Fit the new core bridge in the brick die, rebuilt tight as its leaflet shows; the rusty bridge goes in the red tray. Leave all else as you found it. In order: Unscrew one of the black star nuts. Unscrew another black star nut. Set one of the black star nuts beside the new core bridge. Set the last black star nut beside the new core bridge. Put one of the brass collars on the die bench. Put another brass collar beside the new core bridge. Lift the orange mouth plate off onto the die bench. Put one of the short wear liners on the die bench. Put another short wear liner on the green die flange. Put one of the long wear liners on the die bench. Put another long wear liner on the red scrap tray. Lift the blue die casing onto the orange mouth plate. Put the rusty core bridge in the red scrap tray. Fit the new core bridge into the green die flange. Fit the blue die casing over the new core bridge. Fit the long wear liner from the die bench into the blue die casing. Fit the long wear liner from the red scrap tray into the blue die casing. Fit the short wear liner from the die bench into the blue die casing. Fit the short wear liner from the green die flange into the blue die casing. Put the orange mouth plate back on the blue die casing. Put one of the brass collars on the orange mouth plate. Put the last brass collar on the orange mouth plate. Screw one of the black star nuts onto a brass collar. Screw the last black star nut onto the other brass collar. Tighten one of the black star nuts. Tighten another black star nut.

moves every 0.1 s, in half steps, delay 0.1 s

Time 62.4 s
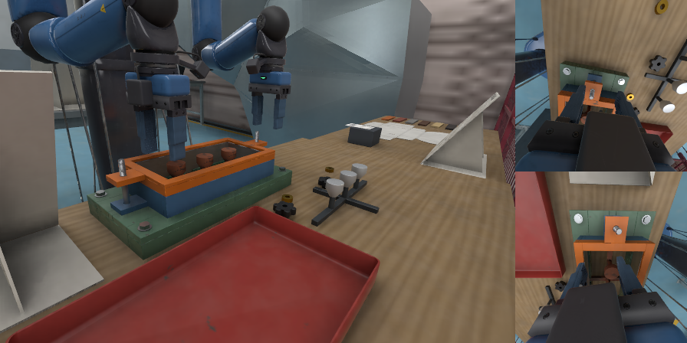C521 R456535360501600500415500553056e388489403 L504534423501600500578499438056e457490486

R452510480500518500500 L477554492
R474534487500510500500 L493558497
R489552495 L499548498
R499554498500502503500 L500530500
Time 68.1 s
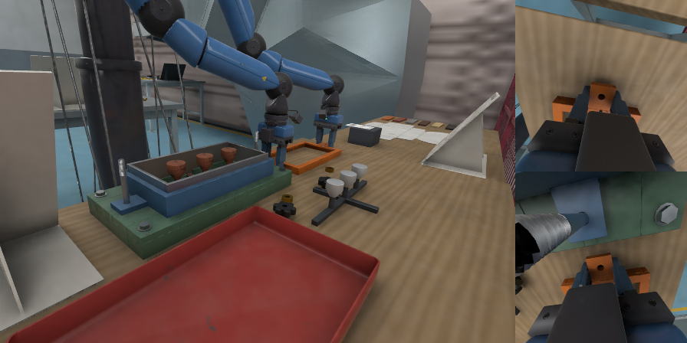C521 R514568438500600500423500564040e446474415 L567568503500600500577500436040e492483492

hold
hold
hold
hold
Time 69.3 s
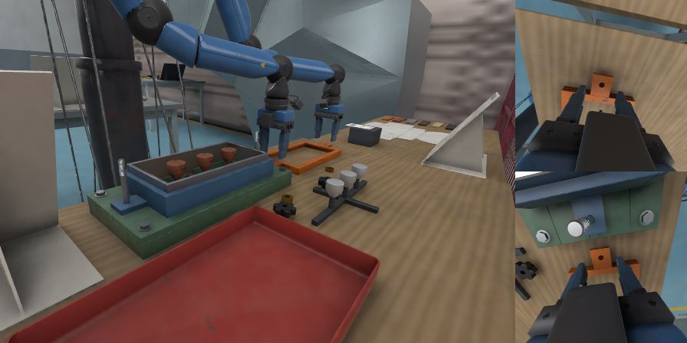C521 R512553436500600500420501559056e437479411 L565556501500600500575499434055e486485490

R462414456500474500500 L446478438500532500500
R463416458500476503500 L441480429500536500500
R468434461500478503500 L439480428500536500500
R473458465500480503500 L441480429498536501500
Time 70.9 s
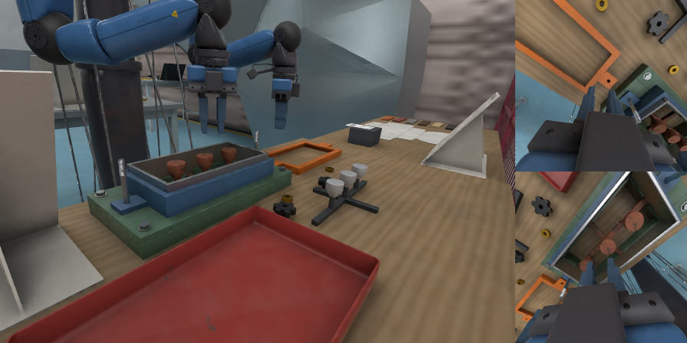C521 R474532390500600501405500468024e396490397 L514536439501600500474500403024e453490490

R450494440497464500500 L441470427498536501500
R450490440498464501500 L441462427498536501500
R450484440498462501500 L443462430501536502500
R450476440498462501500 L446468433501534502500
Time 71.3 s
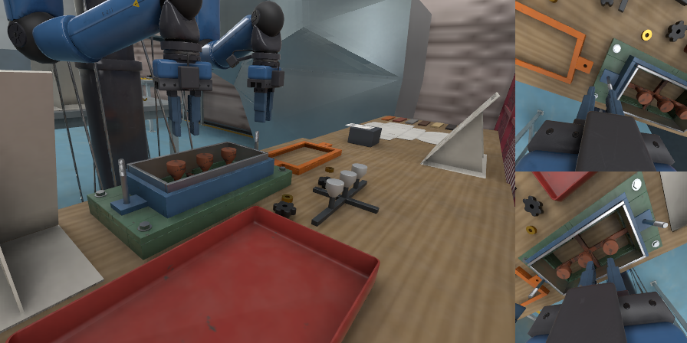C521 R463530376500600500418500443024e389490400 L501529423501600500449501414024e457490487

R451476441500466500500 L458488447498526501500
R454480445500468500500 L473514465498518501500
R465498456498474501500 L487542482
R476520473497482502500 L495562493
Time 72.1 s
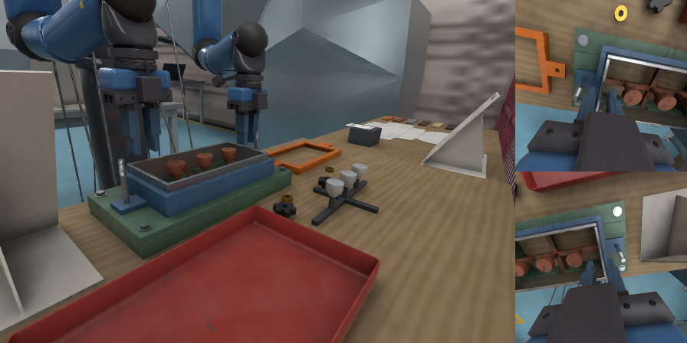C521 R452539362500600500437500422024e385489405 L494545414500600500437500422024e458490485

R500554500 L500520500
R500536500
R500518500
hold
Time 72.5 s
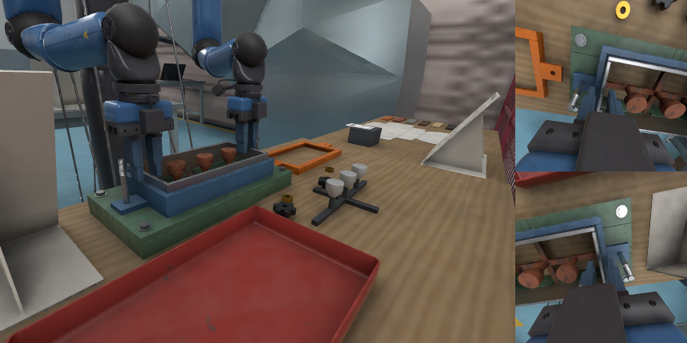C521 R452548362500600500437500422024e384489405 L494548414500600500437500422024e458490486

R500500500
hold
R500500500500500500476 L500500500500500500476
hold
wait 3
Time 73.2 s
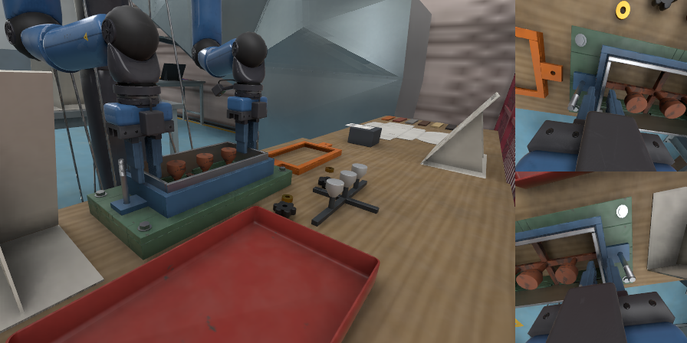C521 R452548362500600500437500422007e384489405 L494548414500600499437500422012e457490486

hold
R500498500 L500498500
R500486500 L500486500
R500470500 L500468500
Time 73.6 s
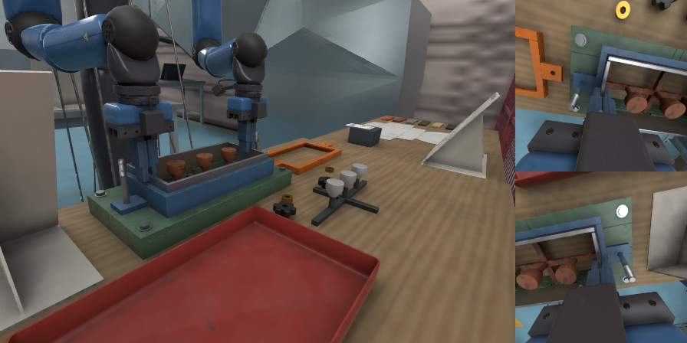C521 R452547362500600500437500422006e384489405 L494547414500600500437500422006e457490486

R500454500 L500454500
R500444503 L500444500
R500440503 L500440500
R501442502 L500442500
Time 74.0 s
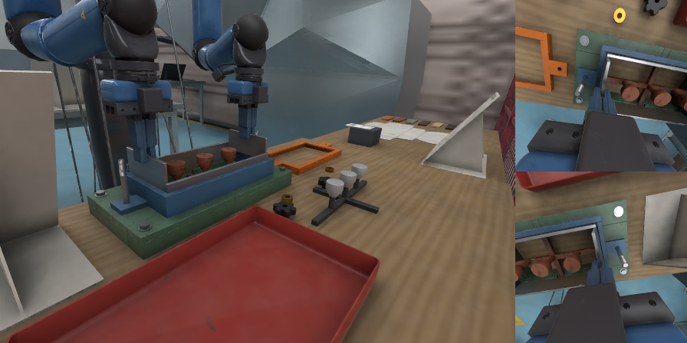C521 R452536363501600500437500422006e385489405 L494536414500600499437500422006e458490485

R511452505500506500500 L513456491
R524464513500514500500 L531472478
R541480523500524500500 L554496469500496500500
R553496531500530500500 L576516466500494500500
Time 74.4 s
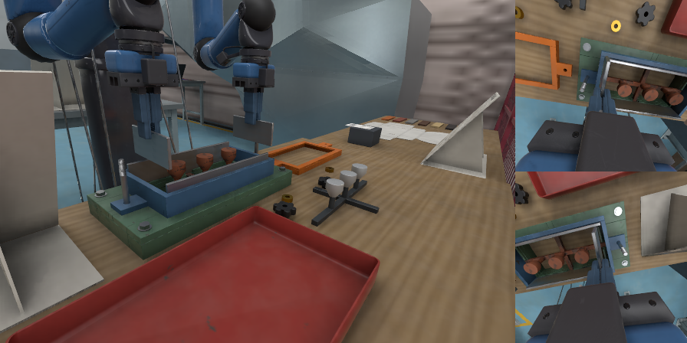C521 R457528365500600499429500429006e388490402 L501530410500600499438500422006e462490478

R559502535500534500500 L591524480500492500500
R561502535500536500500 L598526500499492498500
R560502536502536499500 L599526519499492498500
R560502536502536499500 L595526531499492498500
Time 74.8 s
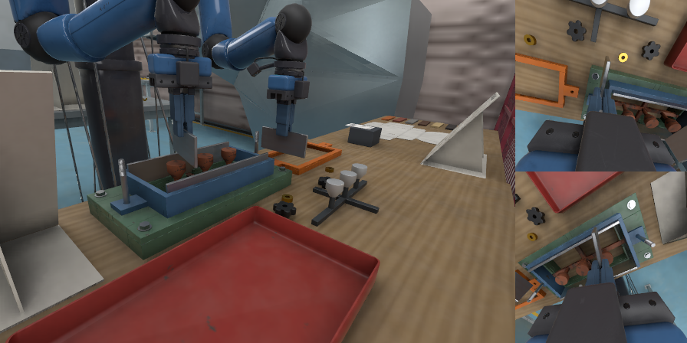C521 R470529373500600499413499451006e396490397 L522537409500600499443500418006e471488471

R560502536499536498500 L590524542499490498500
R560502536499534498500 L588524548500490500500
R560502536502536499500 L585526555502492499500
R560502536502536499500 L585526558502492499500
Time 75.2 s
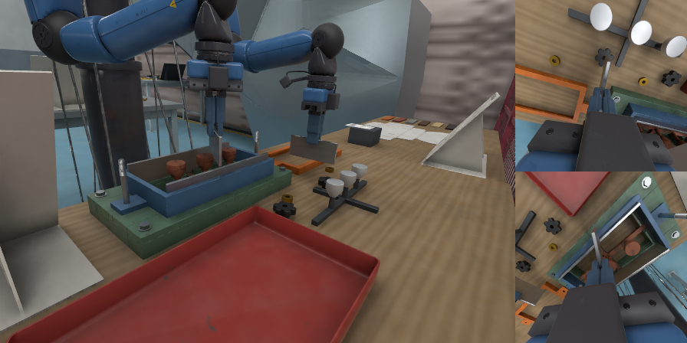C521 R483530381500600499403500476006e407489395 L541543420500600499448499414006e479486470

R560500536500536500500 L581526563500492500500
R560500536500536500500 L579524564499492498500
R560498536500534497500 L579522564500490497500
R560494536500534497500 L579518564502490499500
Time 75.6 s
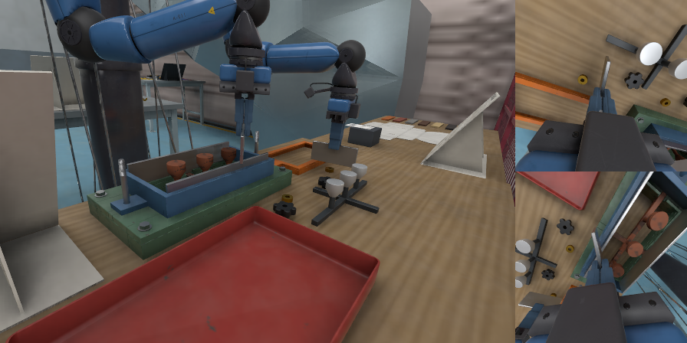C521 R497531389500600499400500503006e418487396 L559549434500600499454499411006e488483470

R559494535500536500500 L576514559500492500500
R559500535500536500500 L571514553500494500500
R559518535500536497500 L550520536502494499500
R559538535500536497500 L524526517
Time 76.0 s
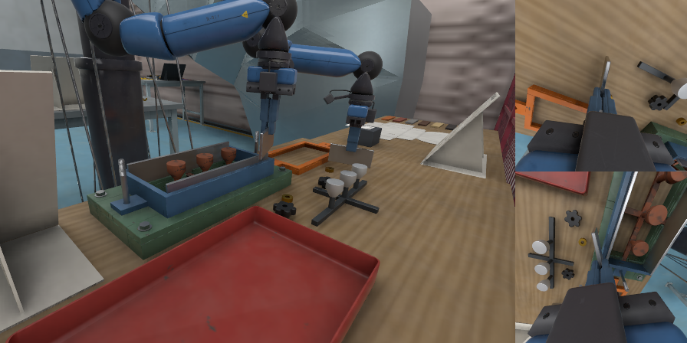C521 R510533397500600499405500531006e431483397 L574553445499600500459499409006e500478471

R559550535500534500500 L506526505
R559552535500534500500 L500518500
R555558532500534497500 L497508500
R548566530500530497500
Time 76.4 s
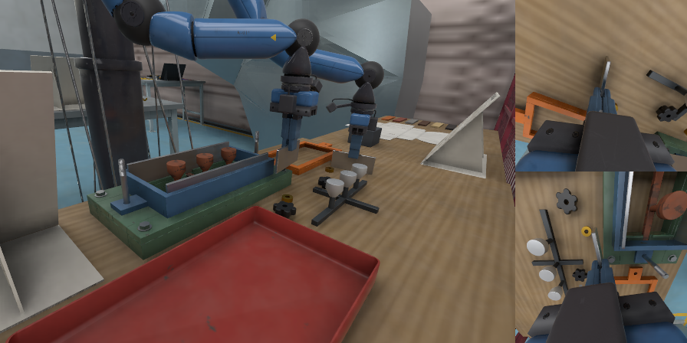C521 R523546405499600499416500555006e444476400 L575558446500600500459500409006e502476471

R534560520500520497500
R519544509500510497500
R505530504500504500500
R498518501 L497498500500500500500
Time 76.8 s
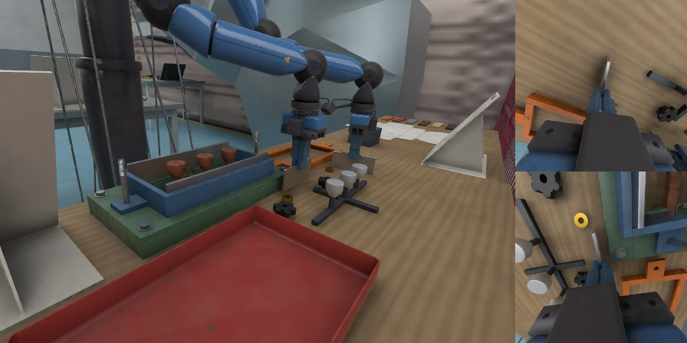C521 R528557408500600500422500563006e453470402 L575558446500600500459500409006e502477471

R497508500
hold
hold
R500500500500500500518 L500500500500500500518
hold
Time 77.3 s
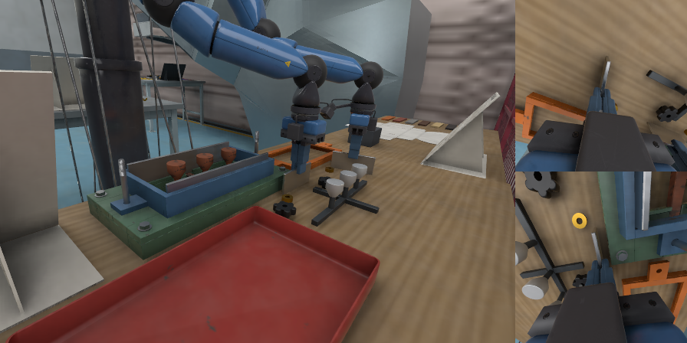C521 R528558408500600499422500563006e454469402 L575558446500600500459500409006e502477471

hold
hold
hold
hold
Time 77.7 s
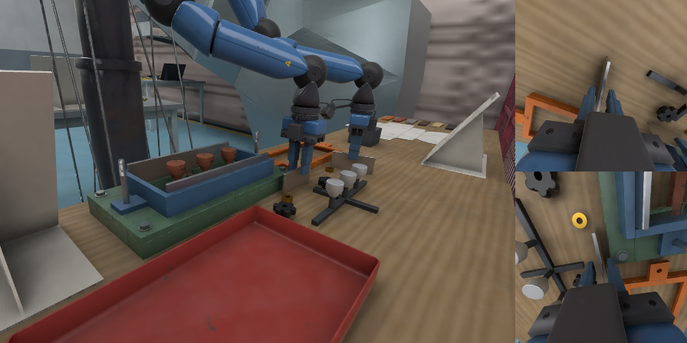C521 R528558408500600499422500563024e454469402 L575558445500600500459500409024e502476471

hold
R498484501
R497466500
R485450493 L498484501
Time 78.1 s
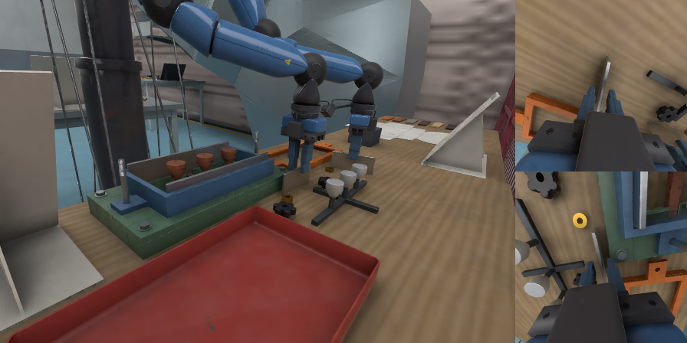C521 R528554408500600500422500563024e452471402 L575558446500600500459500409024e502476471

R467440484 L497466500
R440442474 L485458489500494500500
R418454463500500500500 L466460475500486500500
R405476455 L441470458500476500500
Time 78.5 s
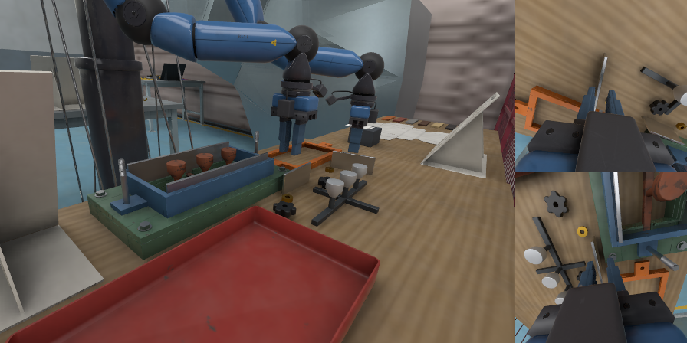C521 R516542403500600500422501563024e436481399 L572550443500600500464500407024e497479471

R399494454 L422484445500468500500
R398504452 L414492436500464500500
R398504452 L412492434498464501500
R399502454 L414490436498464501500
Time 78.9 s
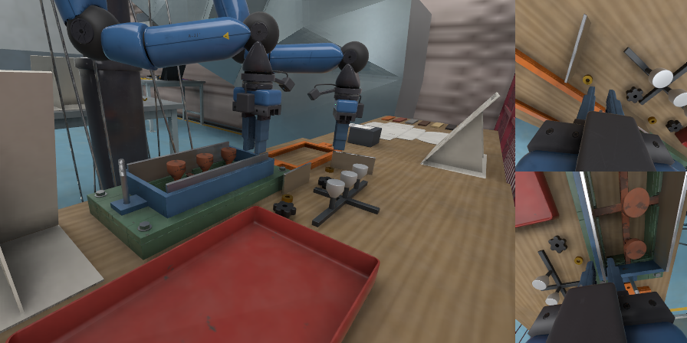C521 R494542392501600500422501563024e414488396 L554547429501600500489500401024e485484470

R400498455 L414490436500464503500
R397498455 L414490436500464503500
R399500454 L414490436500464500500
R399502454 L414490436500464500500
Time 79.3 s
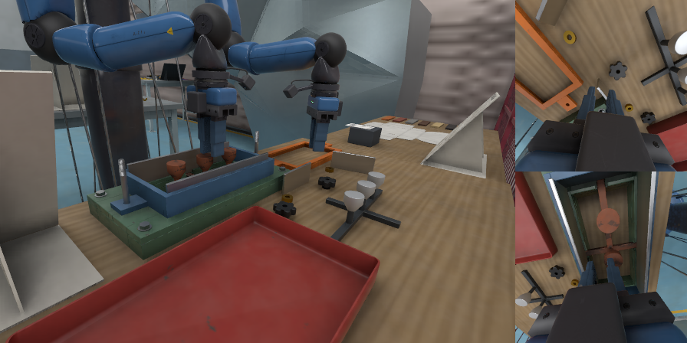C521 R472541382501600500422500563024e394490398 L535545415501600500517500401024e476486469

R399500454 L412490437498464501500
R399500454 L414490436498464501500
R399500454 L414490436498464501500
R403500456 L414490436498464501500
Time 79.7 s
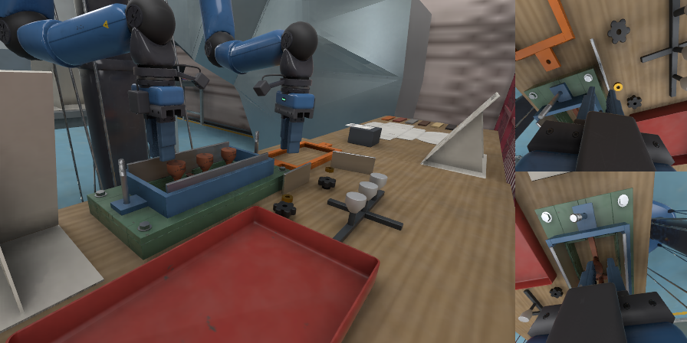C521 R450541371501600500422500563024e378488406 L516543401501600500543500410024e470487467

R407498458 L414490436498464501500
R426500464 L415486435500464503500
R451500476 L415482435500464503500
R474500487 L421484440498466501500
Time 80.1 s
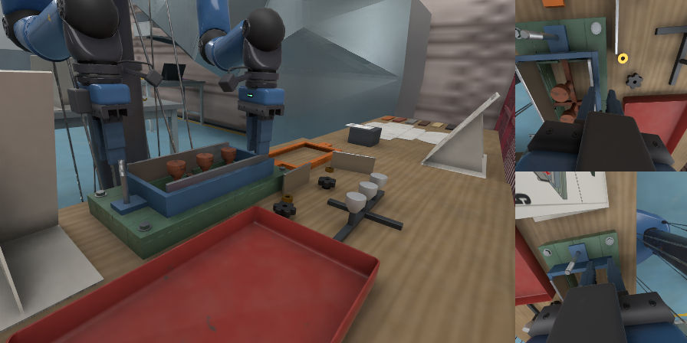C521 R434541364501600500422501563024e374485417 L497540386500600500566500425024e467486460

L432492448500470500500
L453514465500480500500
L476536483498490501500
L492542496
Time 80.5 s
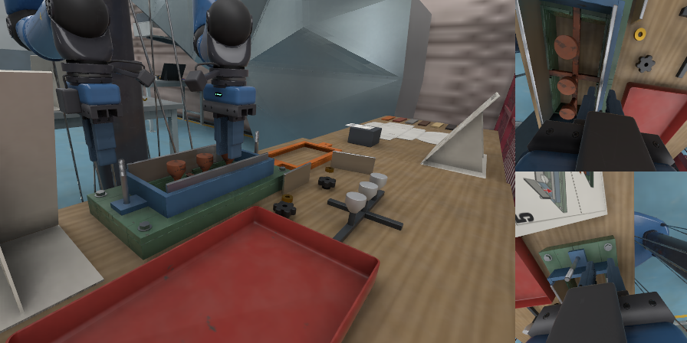C521 R433541363500600500422500563024e374485418 L486543378501600500577500436024e465484455

L499536498
L500520500
L500506500
hold
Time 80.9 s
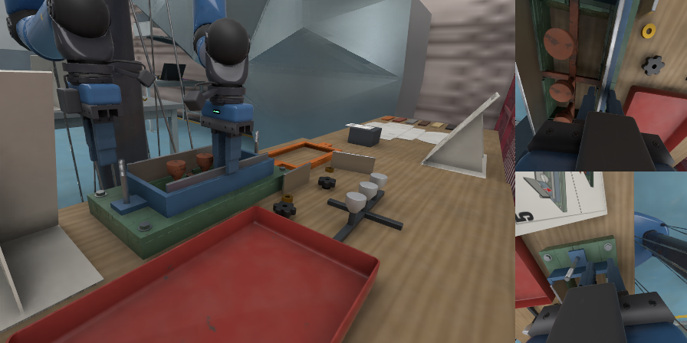C521 R433541363500600499422500563024e374485418 L486548378500600500577500436024e465484455

hold
L500500500500498500476
R500500500
L501500502500500500500
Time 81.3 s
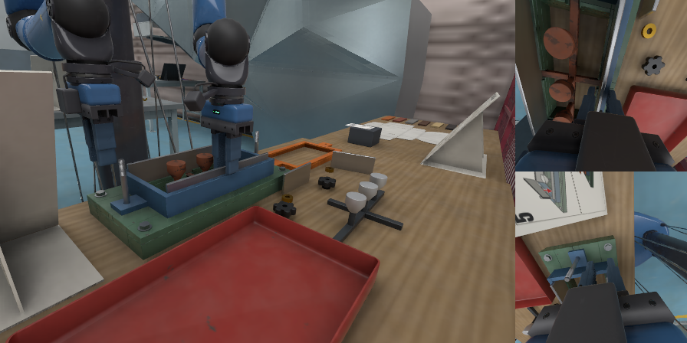C521 R433541363500600499422500563024e374485418 L486548378500600500578500437019e465484455

hold
L500498500
hold
L500492500
L500476500
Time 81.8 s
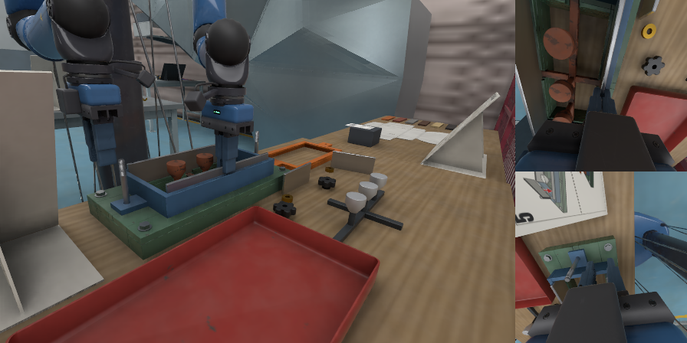C521 R433541363500600499422500563024e374485418 L486548378500600500578500437006e465484455

R503498505 L500456500
R512498516 L499438498
R523498533 L501436502
R540498553 L506440505500502500500
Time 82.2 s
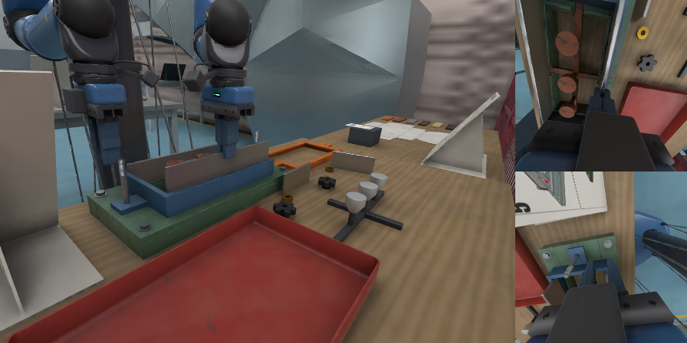C521 R436541366500600499422500563024e373485416 L486537378500600500577500437006e465484455

R550498568 L521454517500508500500
R557496575502500499500 L549476532500516500500
R561494577 L572496550500522500500
R562494578 L585504558500526500500
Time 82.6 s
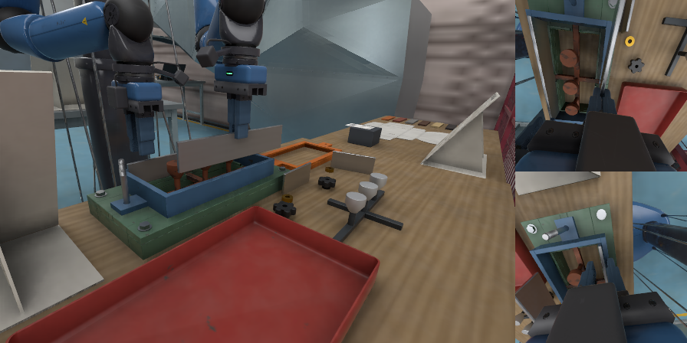C521 R448540382500600499422500563024e371486404 L496532385500600500570500428006e468485459

R560494578 L590506562500528500500
R553498568 L589506564502528499500
R542508553 L589502564500528497500
R525526532 L588500563499528498500
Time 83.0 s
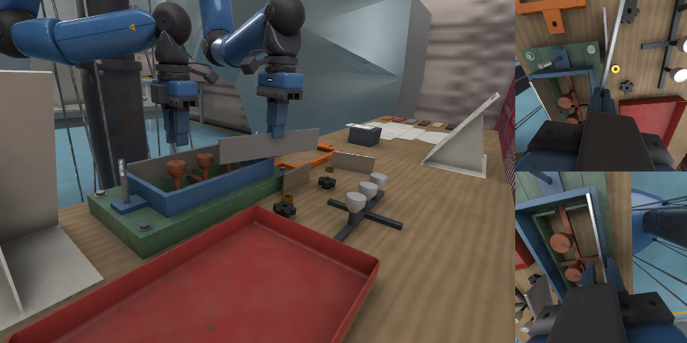C521 R459541397500600499422500563024e379488397 L516534399500600499552500415006e471486465

R510536515 L590498562500528500500
R501534504 L590496562502528499500
R500524500 L590494562500528497500
R500512500 L590498562500528497500
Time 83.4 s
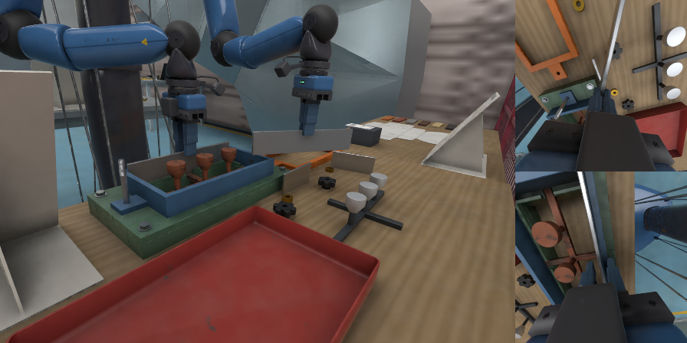C521 R460548399500600500422500563024e380489397 L535534413500600499531499405006e477486468

L589508560502528499500
L582526555502526499500
L565546544500520500500
L538566527500512500500
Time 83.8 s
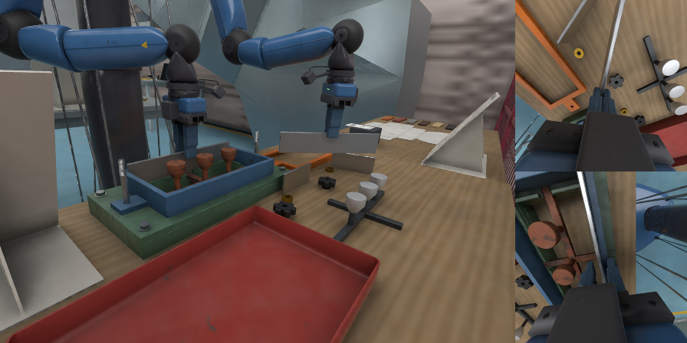C521 R460548399500600500422500563024e380489397 L552541425499600500512500401006e485484468

L517574510
L504562502500502497500
L500542500
L499524498
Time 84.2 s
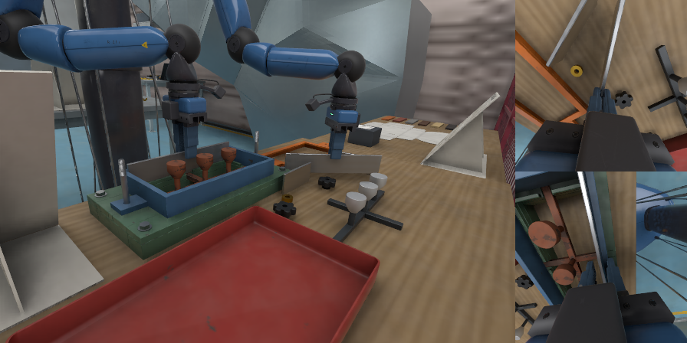C521 R460548399500600500422500563024e380489397 L555556427500600500510500400006e487483468

L499512498
L499502498
hold
hold
R498500501500500500476
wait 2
